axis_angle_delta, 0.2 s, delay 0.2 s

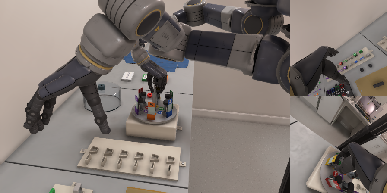R 429 -293 143, 0 0 -100, -100 0 0, 11, tips 15 27 125, 16 62 126, 7 45 63, -10 43 55, -22 42 50. L 497 343 359, 0 0 -100, -100 0 0, 96, tips 15 12 123, 21 -106 124, 4 -106 125, -13 -107 122, -28 -104 102. Base. Camera 302 710 612, 16 -88 -44, -98 -18 1

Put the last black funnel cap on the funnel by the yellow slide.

right position: 0.1 0.0 0.8; gripper: 2.4; thumb: 0.0 -0.8 0.0; index: -0.1 1.1 0.0; middle: 0.0 -0.1 0.3; ring: 0.0 -0.2 0.3; little: 0.1 -0.2 0.3
left position: 0.0 0.0 0.0; rotation: -0.51 -0.86 -0.04 0.1
base: 0.0 0.0 0.0
